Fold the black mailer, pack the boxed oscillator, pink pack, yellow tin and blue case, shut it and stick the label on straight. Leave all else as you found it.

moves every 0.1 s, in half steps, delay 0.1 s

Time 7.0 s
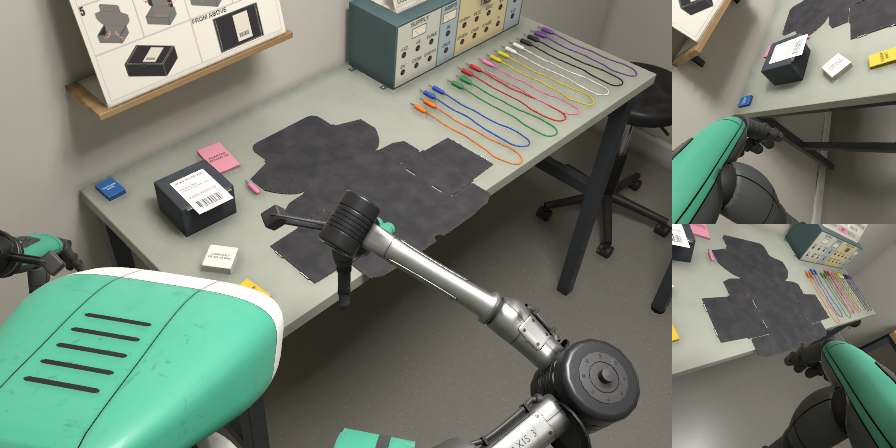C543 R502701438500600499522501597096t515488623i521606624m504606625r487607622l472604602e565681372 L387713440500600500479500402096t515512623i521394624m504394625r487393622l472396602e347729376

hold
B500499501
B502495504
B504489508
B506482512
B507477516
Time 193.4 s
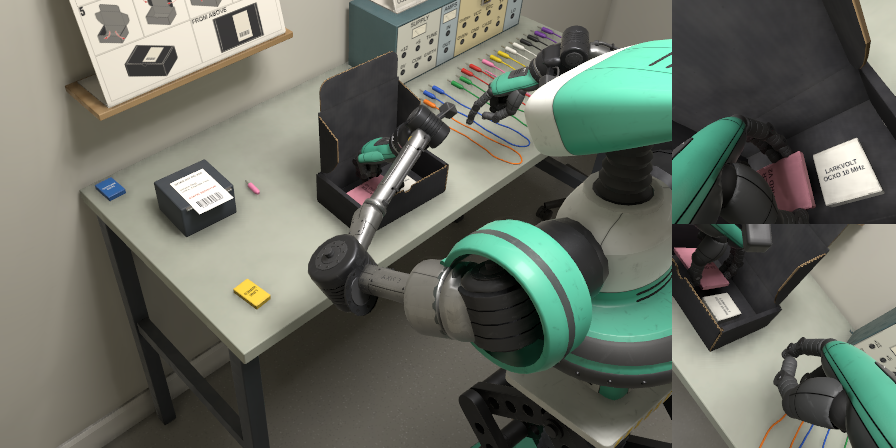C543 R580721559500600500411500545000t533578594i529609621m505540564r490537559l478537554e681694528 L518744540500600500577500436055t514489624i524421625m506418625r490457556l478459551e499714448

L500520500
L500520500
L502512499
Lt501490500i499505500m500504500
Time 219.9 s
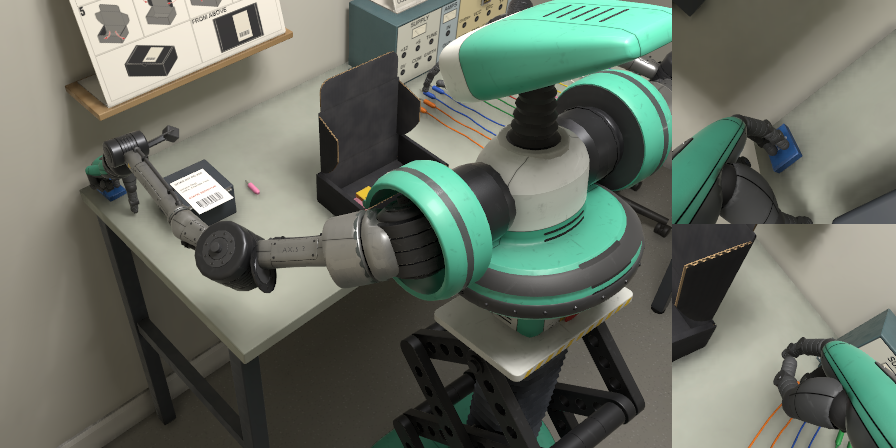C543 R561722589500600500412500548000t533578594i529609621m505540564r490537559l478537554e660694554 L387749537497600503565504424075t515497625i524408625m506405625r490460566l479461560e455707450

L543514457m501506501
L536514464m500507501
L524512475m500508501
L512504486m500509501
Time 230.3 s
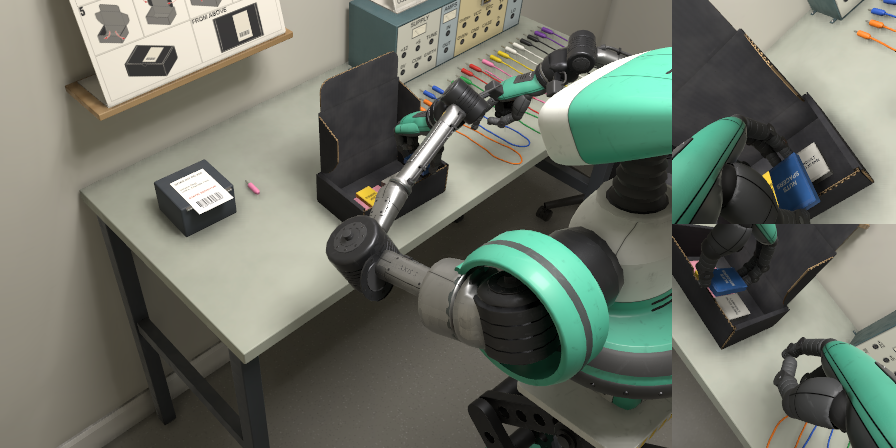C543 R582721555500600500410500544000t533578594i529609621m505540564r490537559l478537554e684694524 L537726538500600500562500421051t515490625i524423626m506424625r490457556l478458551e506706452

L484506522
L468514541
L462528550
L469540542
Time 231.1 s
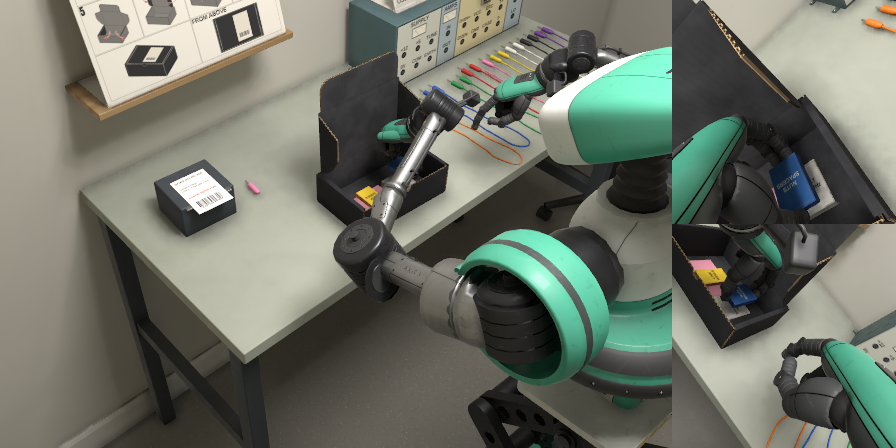C543 R583722555500600500410500544000t533578594i529609621m505540564r490537559l478537554e684694524 L529739548500600500562499421051t515490625i524423626m506424625r490457556l478458551e509708453

L500530500
L502524499
L502512499
L500504500t500489499i500505499m500505499
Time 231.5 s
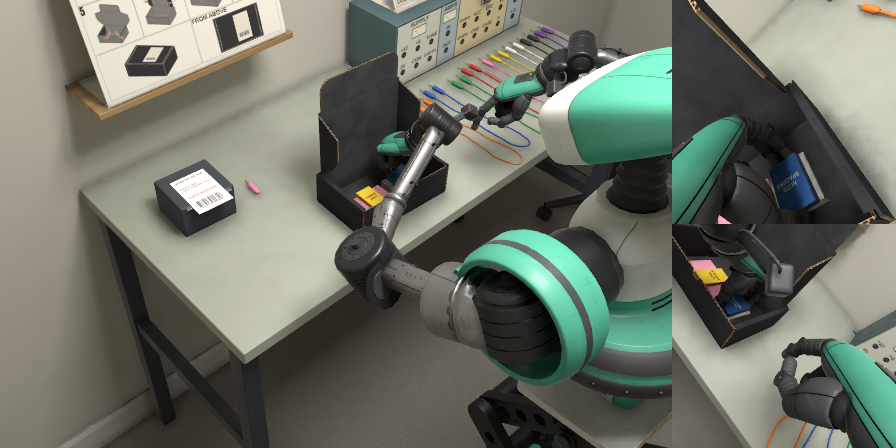C543 R583722555500600500410500544000t533578594i529609621m505540564r490537559l478537554e684694524 L529746548500600500562500421051t515490625i524423626m506424625r490457556l478458551e510712451

Lt500496500i500502500m500502500
Lt500501500i500499500m500499500
Lt500501500i500498500m500498500
Lt500502500i500498500m500498500
Lt500502500i500497500m500497500
Lt500505500i500493500m500493500r500501501l500501501
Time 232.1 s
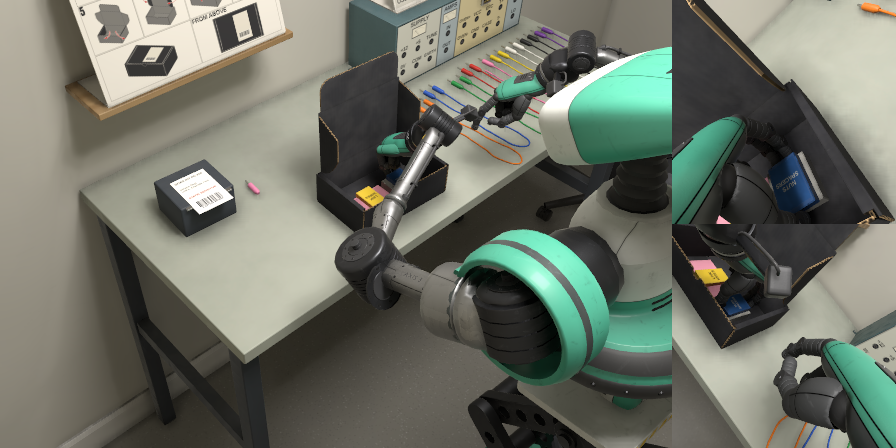C543 R583722555500600500410500544000t533578594i529609621m505540564r490537559l478537554e684694524 L529746548500600500562500421056t515492624i524421625m506421626r490457556l478458551e510712451

Lt500506500i500490500m500489500r500501502
Lt500503500r500502506l501502505
Lm500495500r500501504l501501503
Lt500499500r500503504l500501503
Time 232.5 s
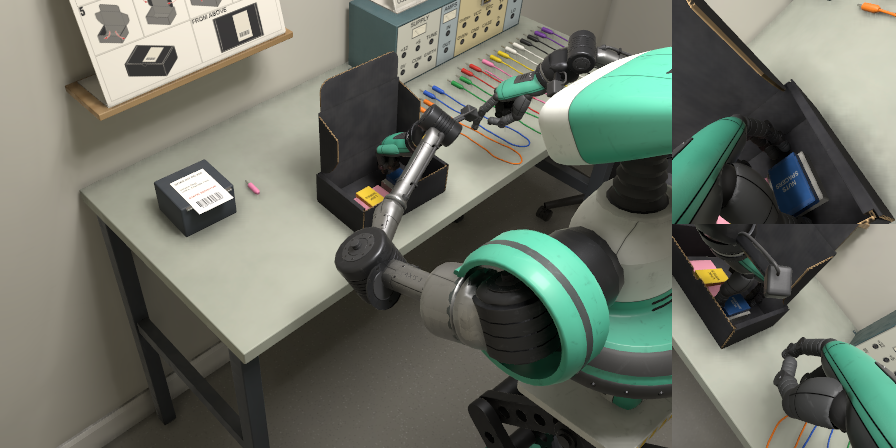C543 R583722555500600500410500544000t533578594i529609621m505540564r490537559l478537554e684694524 L529746548500600500562500421071t515497625i524411626m506411626r490459560l478460554e510712451

Lr500502503l500501504
Lr500501503
Lr500500502l501500504
Lr500500502
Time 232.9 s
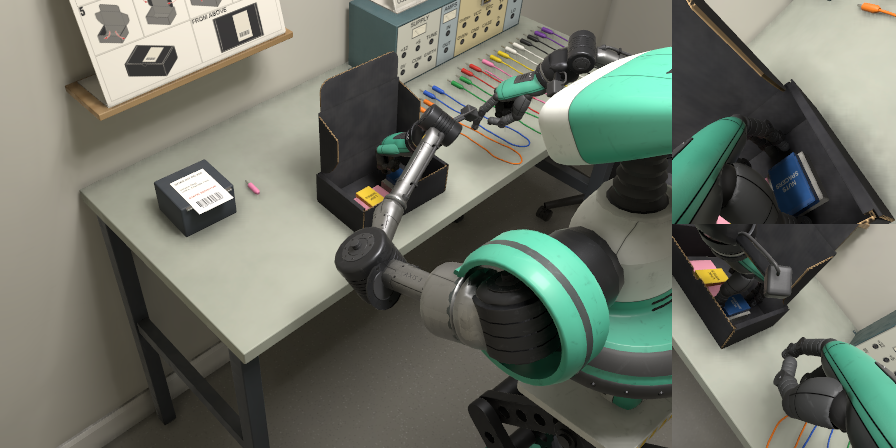C543 R583722555500600500410500544000t533578594i529609621m505540564r490537559l478537554e684694524 L529746548500600500562500421071t514496625i524411625m506411626r490461564l478461559e510712451

Lr500499502
hold
hold
L500498497
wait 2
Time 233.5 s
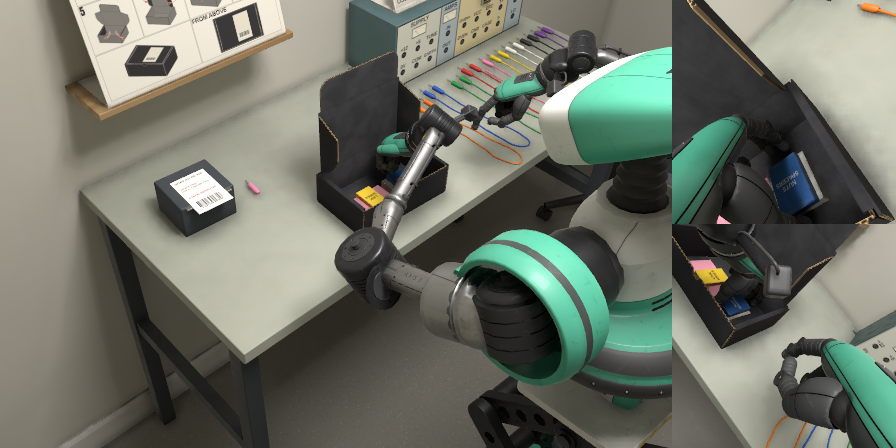C543 R583722555500600500410500544000t533578594i529609621m505540564r490537559l478537554e684694524 L529746548500600500562500421071t514496625i524411625m506411626r490460566l479461560e510712451

L500500500
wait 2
Rt500499502
Rt499485515i498499501m500499512
Rt494456530i496498502m500510539r500501501l501500501
Rt488429529i495494504m500541557r500501503
Rt487432516i496496502m501564547r500502506l501501504
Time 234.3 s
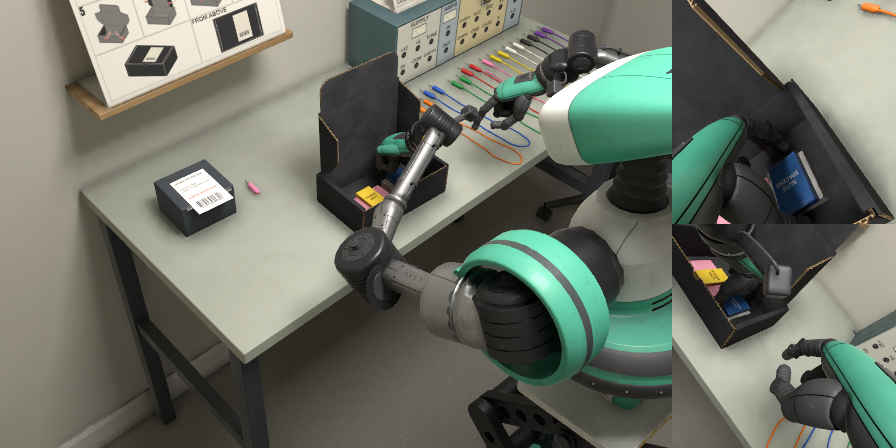C543 R583722555500600500410500544000t532564609i527609622m505538578r490537559l478537555e684694524 L529746548500600500562500421071t514496625i524411625m506411626r490460566l479461560e509712451

Rt487448501i498498501m501557523
Rt492473496
Rt496487497m500511499
Rr500501501l500501501
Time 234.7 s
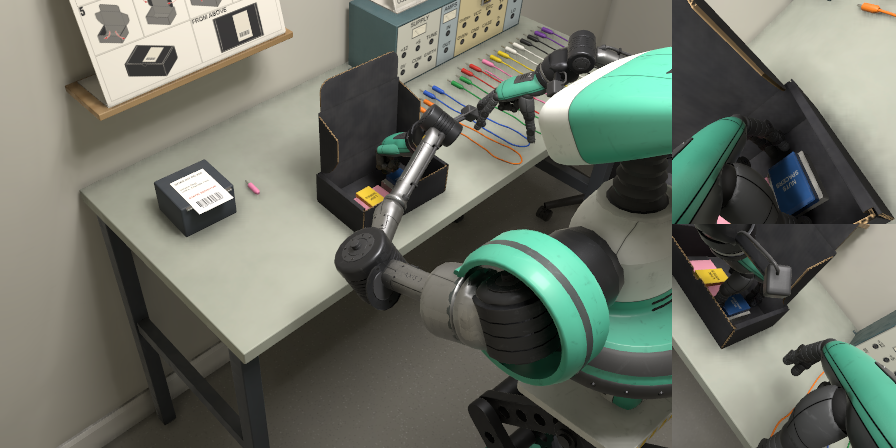C543 R583722555500600500410500544096t516492625i523606624m506603626r490539565l479538558e684694524 L529746548500600500562500421071t514496625i524411625m506411626r490460566l479461560e509712451

Rm500502500
R492500499500492503500t499507501i500491501m500494500 L500490500
R478500496501480509500t499513501i500486501m500488500 L500476500e494484505
R466502495502468513500t500515501i500486501m500488500 L500454500
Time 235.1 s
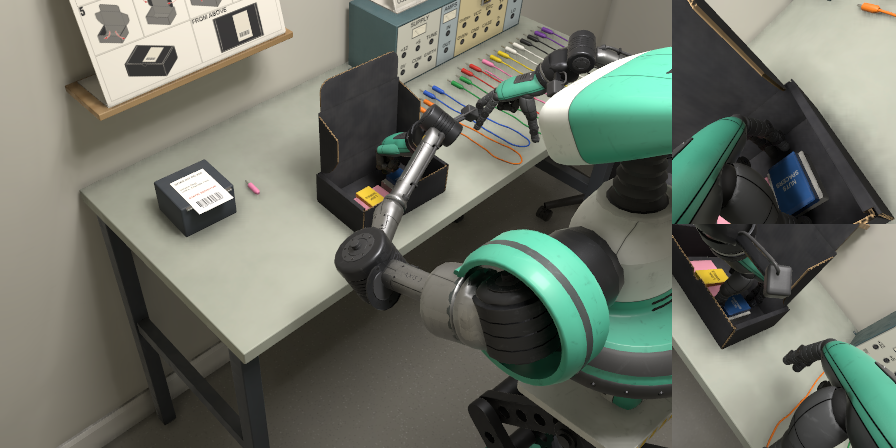C543 R582722555500600500409500542096t515489623i523604625m506605625r490540566l478539559e683695525 L529745548500600500562500421071t514496625i524411625m506411626r490460566l479461560e509712451

R463502493502464513500t500512500i500488500m500488500 L499436498
R463502493502464513500t500512500i500488500m500488500 L504426492
R463502493502464513500t500514500i500489500m500488500 L514428478
R463502493501464514500t500513500i500489500m500488500 L527442458
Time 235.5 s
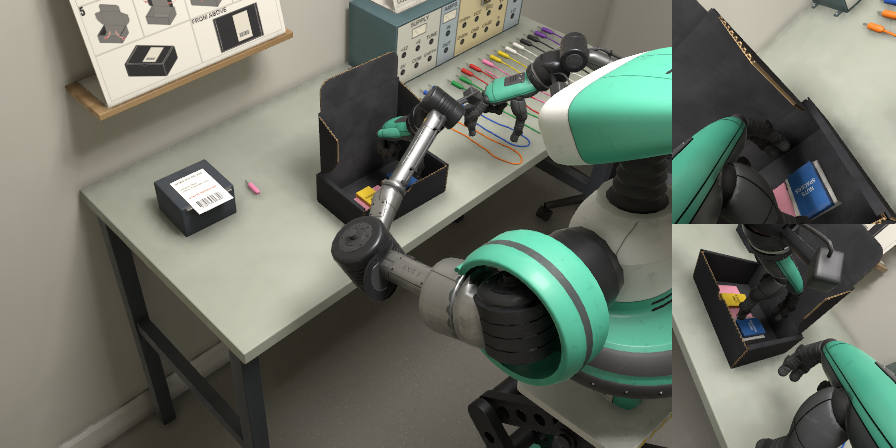C543 R575722554491600500402491520066t515506624i523586626m506589625r490540566l478539559e679701526 L529734548500600500562500421071t514496625i524411625m506411626r490460566l479461560e508707453

R464502494501464514500t500511500i500488500m500488500 L540462439e479486488
R462502495502464513500t500508500i500495500m500489500 L529462437502502503500t501495500i500505500m500506500e460462479
R461502494503464515500t500502500i500495500m500495500 L495438452506504505500t501490500i500511500m500511500e450440475
R461502494502464513500t500503500m500497500 L465412469510508507500t500489500i500512500m500512500e453442472
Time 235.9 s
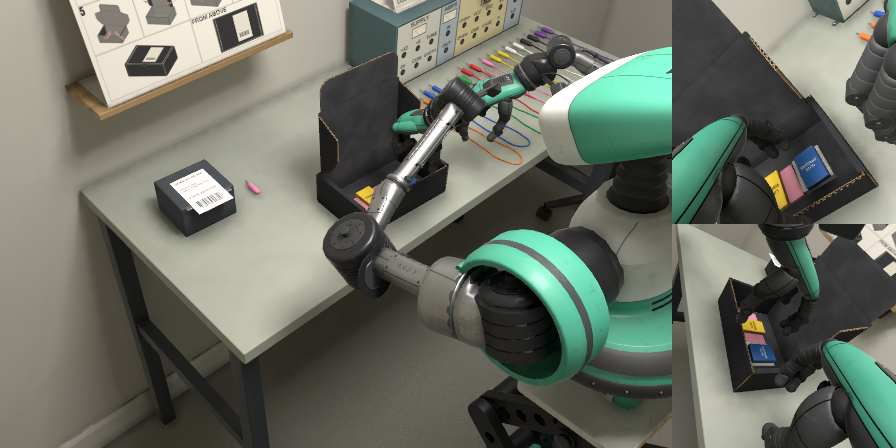C543 R567723553482598498402481495038t515521624i523572626m506574625r490540566l478539559e672708528 L536724538499600502561502421069t515495625i524411626m506411626r490460566l479461560e503703451

R464504494502464513500i500496499 L456402477511510509500t500489500i500512500m500512500
R462502495501466514500t501508499i500495499m500495499r500500498l501500498 L456402477513510511500t500490500i500511500m500511500
R462504495501466514500t500501500i500499500m500499500r499500500l501500500 L456402477514508509500t500490500i500506500m500506500
R462504495502464513500i500502501r500500501 L455404483513508508500t500501500i499502500m500502500
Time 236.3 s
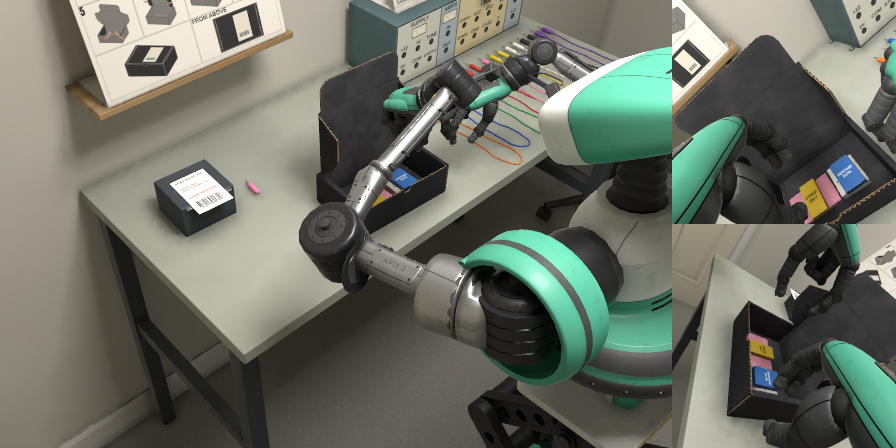C543 R559723552473596494409472471031t515524624i523569625m506570625r490540566l479539559e662714530 L528705532493599510556512418041t515482625i524427626m506427626r490460566l479461560e495693445

R462506495502464513500l500500501 L453406492513506508500t500496499i499504499m500504499r500500499l500500499
R465516496502468513500 L452416512511502509500t500499500i500501500m500501500r499500500e489458491
R471530494501472512500 L454434538507498507500t500496499i500502499m500502499r499500500
R480530497500480507500 L456454562505492504500t500493499i500503500m500503499r500500499l500500499
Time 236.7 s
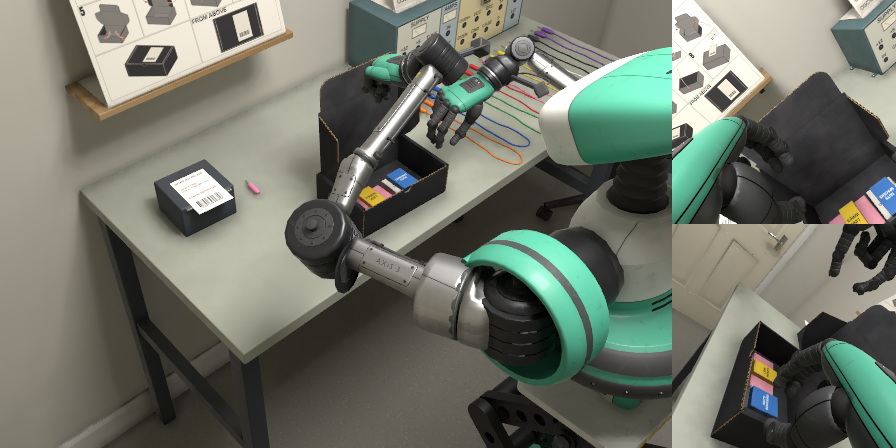C543 R551725551466593488421465449032t515524625i523570626m506570625r490540566l479539559e650717531 L518687531488597520552523418031t515478624i523431625m506431625r490460565l479461559e491686441

R492516499 L462470577502490503500t500499500i500501500m501500500r500500501l500500501
L465482582501488502500t500496500i500501500m500501500r501500500l501500500
R502500499 L467484583501486502500t500502501i500498501m500498501r500500501l500500501
L473488564503488500500i500498500
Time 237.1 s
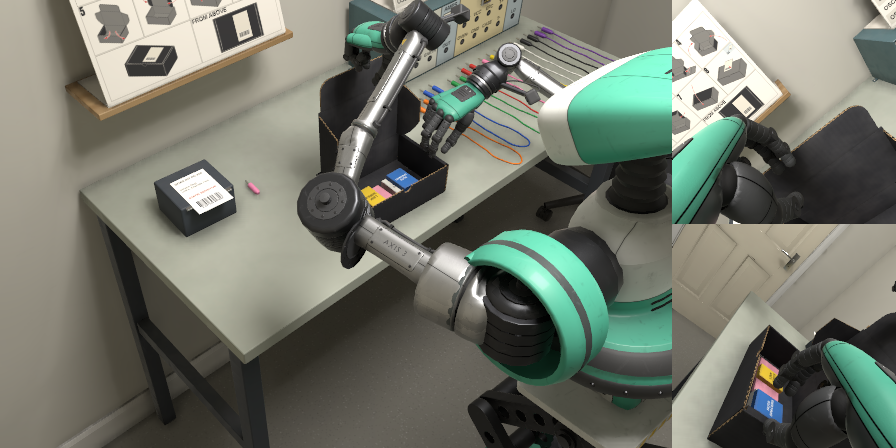C543 R548729550464592485427462443032t515524625i523570626m506570625r490540566l479539559e646719531 L510679545485597520556525421027t515474624i524433625m506432625r490460566l479461559e497679448

L486494535
hold
Lt500501500
hold
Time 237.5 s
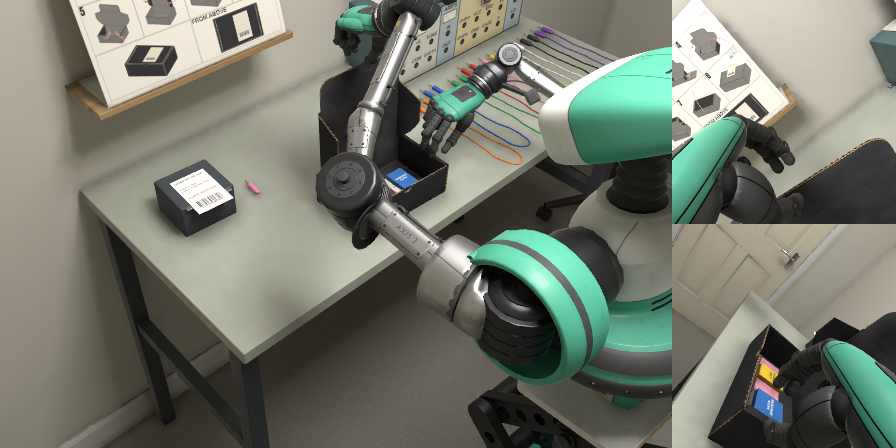C543 R548729550464592485427462443032t515524625i523570626m506570625r490540566l479539559e646719531 L506678554484597520560525424029t515475625i524431625m506431626r490460566l478461560e502676453

hold
hold
hold
L501500502
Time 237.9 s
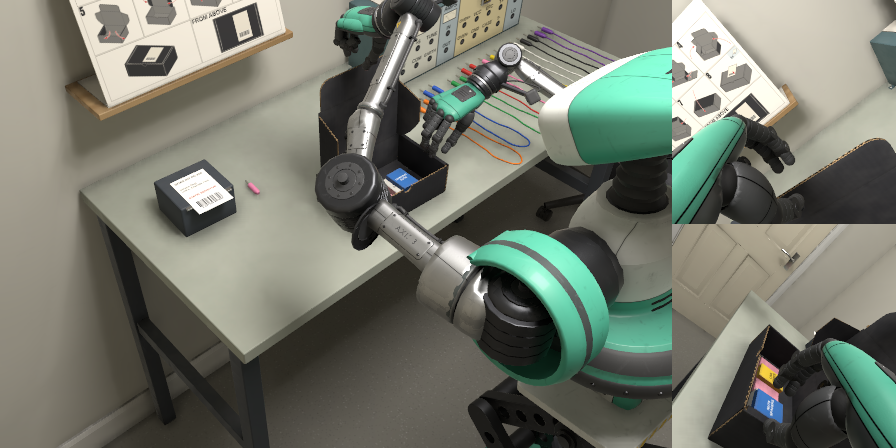C543 R548729550464592485427462443032t515524625i523570626m506570625r490540566l479539559e646719531 L506678554484597520560526424030t515476624i524431625m506431626r490460566l478461560e502677453

R503500500
hold
hold
R499498498
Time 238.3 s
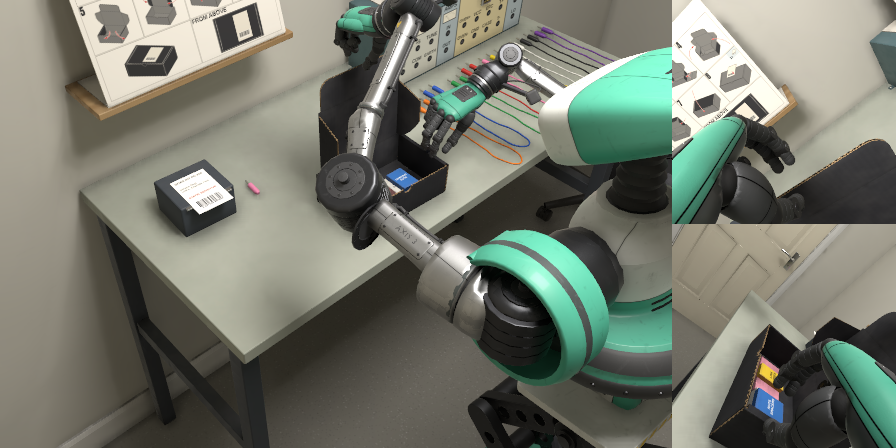C543 R549729551464592485427462443032t515524625i523570626m506570625r490540566l479539559e646719531 L507678554484597520560526424030t515476624i524431625m506431626r490460566l478461560e502677454

R499500498 L499500498
R498516501 L496510505
R500532503 L494520509500502500500
R500540503 L494530509
R500536500 L498532504e493512493
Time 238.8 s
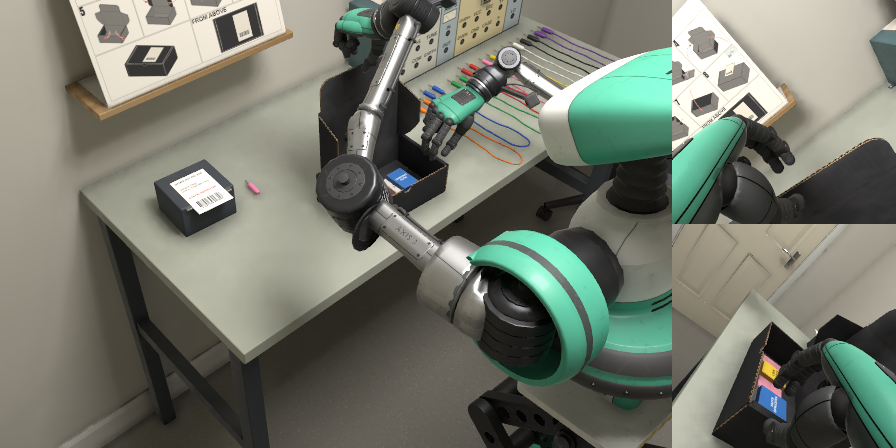C543 R548732551464592485427462443032t515524625i523571626m506570625r490540566l479539559e646720530 L506680555484597520560526424030t515476624i524431625m506431626r490460566l478461560e502678454

R500534500 L500534500
R500528500 L502530499
R502518499 L502520499
R500508497 L500508500
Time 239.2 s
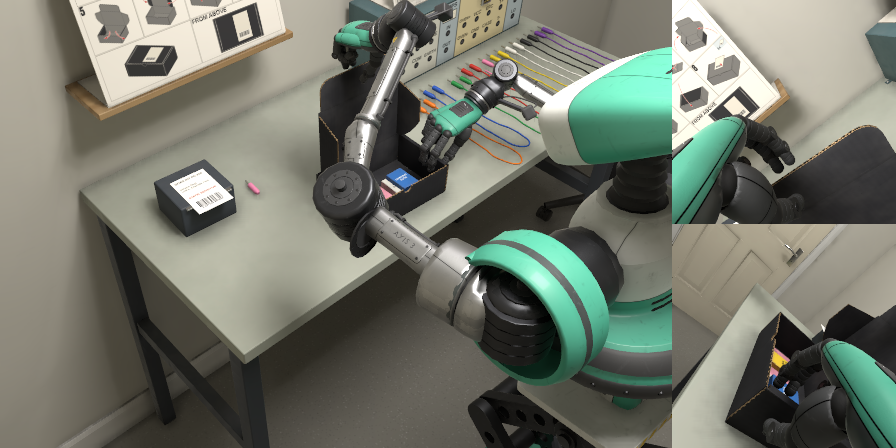C543 R548739551464592485427462443032t515524625i523571626m506570625r490540566l479539559e647722529 L506687556484597520559526424030t515476624i524431625m506431626r490460566l478461560e501680453

R500500500
Rt500504500i500496500m500497500 Lt500497500i500502500m500503500
Rt500506500i500493500m500495500 Lt500494500i500504500m500506500
Rm500495500
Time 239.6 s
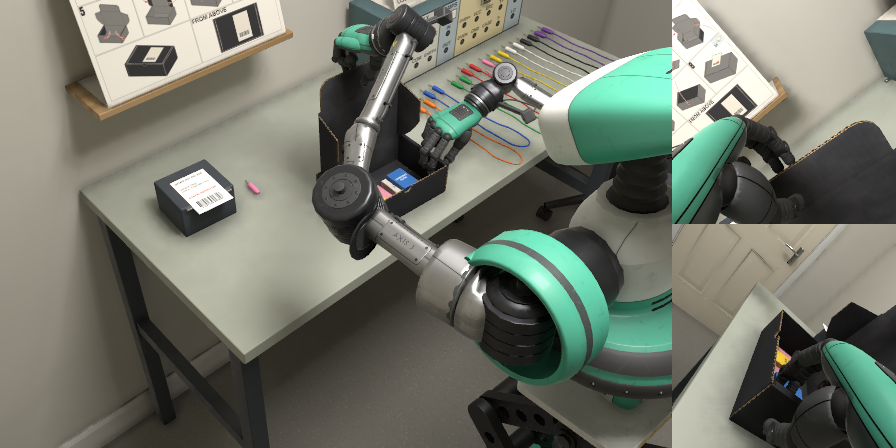C543 R548740551464592485427462443031t515524625i523570626m506570625r490540566l479539559e647723528 L506688556484597520559526424029t515475624i524431625m506432626r490460566l478461560e501681452

Rt500505500i500493500m500495500 Lt500495500i500504500m500506500
Rt500504500i500493500m500495500 Lt500496500i500504500m500506500
Rt500504500i500493500m500495500 Lt500496500i500504500m500506500
Rt500505500i500493499m500495500 Lt500495500i500504500m500506500
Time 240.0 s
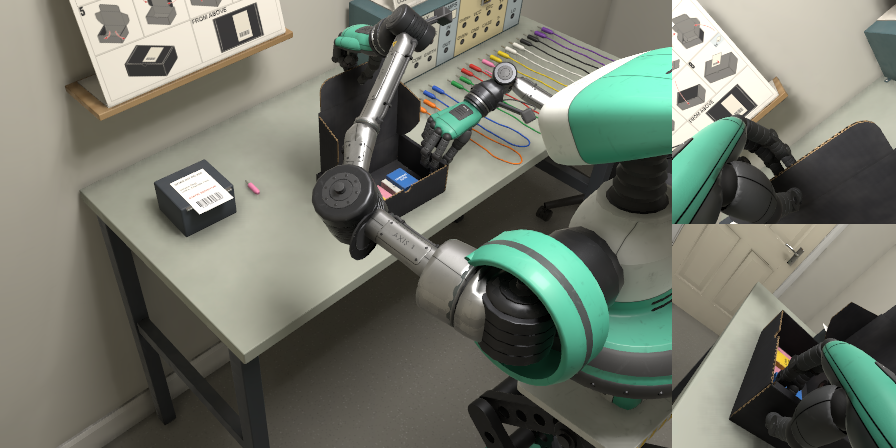C543 R548740551464592485427462443017t515531625i523561626m506563625r490540566l479539559e647723528 L506688556484597520559526424016t515469625i524436625m506439626r490460566l478461560e501681452

Rt500500499i500493500m500495500 Lt500495500i500504500m500506500
Rt500499500i500494500m500495500 Lt500495500i500504501m500506500
Ri500499500m500495500 Lt500495500i500504500m500505499
Ri500500499m500495500 Lt500499500i500505500
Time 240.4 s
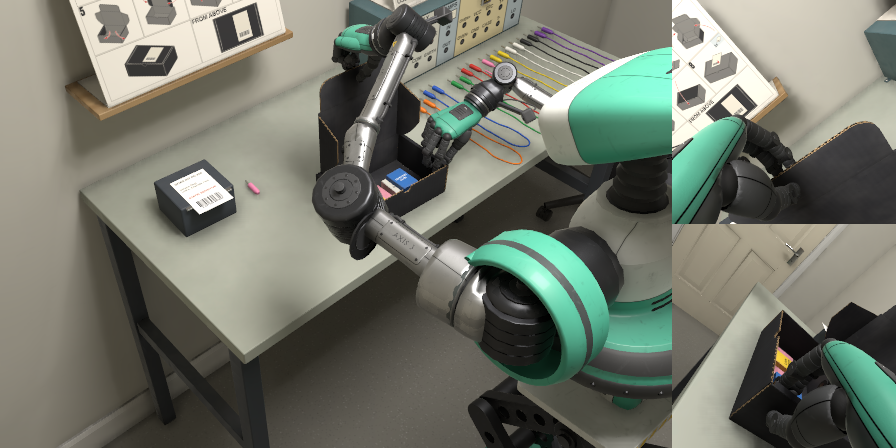C543 R548740551464592485427462443010t515531625i524555627m506557626r490540566l479539559e647723528 L506688556484597520559526424005t515463625i524441626m506446626r490460566l478461560e501681452

Rt500503500i500499499m500497500 Lt500500499i500507499m500501499
Rt501511497i499491498m500496498r500500499l500500499
Rt502519494i497487496m500493495r500500497l500500497 Lt500494498i500501499m500503498
Rt502525490i496485494m499490493l501500497 Lt501484495i499503498m500507497r500499498l501500498
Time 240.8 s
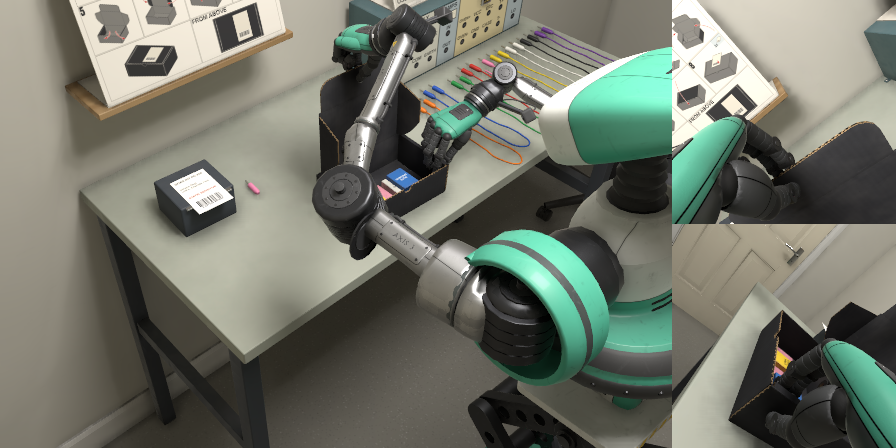C543 R548740551464592485427462443008t515531625i524554626m506554626r490540566l479539559e647723528 L506688556484597520559526424002t515464624i524447625m506447626r490460566l478461560e501681452

Rt503524491r500500497 Lt502476492i498507497m499510495r500500497
Rt503524491m499491495r500500497l501501497 L502498496501500502500t502476491i497510496m499511494l501500497
L509500486511500509500t502478491m498512493r500500497
Rr500500497 L520504473523500518500t502479491m499513493r500500497l501500497
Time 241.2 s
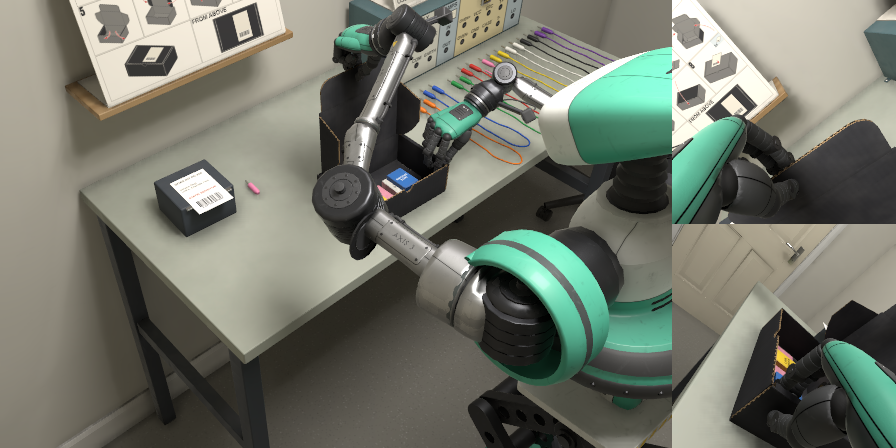C543 R548740551465592485427463443005t514533624i524552626m506554625r490540562l479539556e647723528 L506688555484597521559526424000t515460624i524446625m506447626r490460564l479461558e500681452

Rr500500497l500500498 L527506466528500522500i498511495
L528508467529502523500r500500497l500500498
Rr500501497l500500498 L524512472531502522500l500500498
L522514476531500522500e480524470
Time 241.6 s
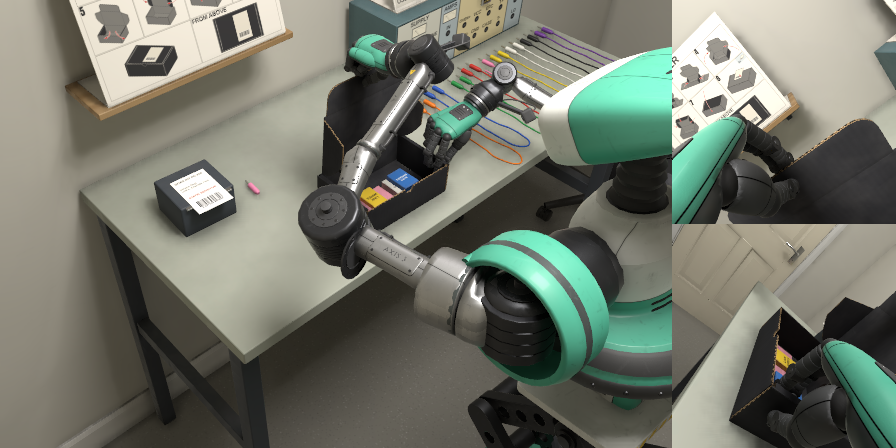C543 R548740551465592485427463443005t514533624i524552626m506554625r491540559l479540553e647723528 L509688550471588537554547430000t516460624i523446625m509448626r490460561l479460555e495687446

L521518478528500522500r500499497l500499498
Rr499501499l500501499 L520520480528502522500
L517528483528502522500
L514534485529500523500m496514492r500499499l500499499
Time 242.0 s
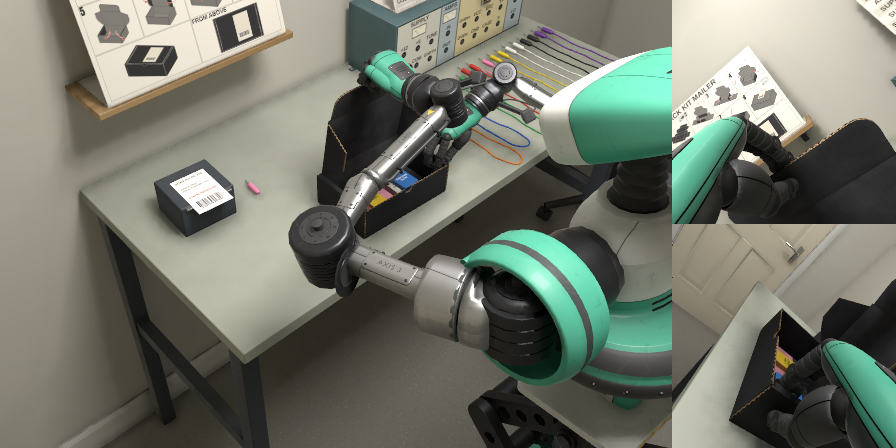C543 R548740551465592485427463443005t514533624i524552626m506554625r490541557l479540552e647722528 L513689546458573554545569443000t516459624i524446625m509447626r490459557l478460553e491692440

Rt504523491r500501499l500501499 L509540491529500523500t502481492l500499499e497530485
L503548500528500522500e499530488
L494554509528500522500t503484493i497514494r499499499e504532492
L489560515526500523500t503483492i497512495m501515492e509534496
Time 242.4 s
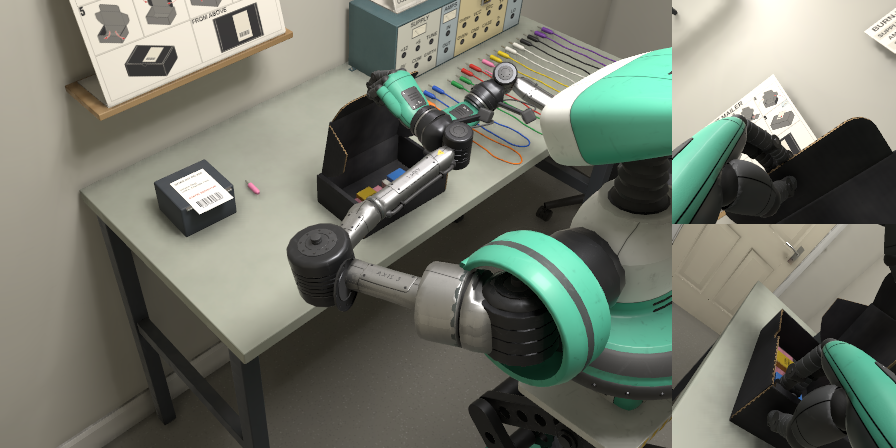C543 R548740551464592485427463443005t514533624i524552626m506554625r490542556l478542551e647723528 L515692544448551568532586460000t515456623i524444626m504445627r490459557l478459551e490697437

L484558522525500521500e512532503
L480552527525500521500e517530510
L477550534525500521500t502479491i498510496m497514493r500499500e520528518
L477544536523502518500e522522521
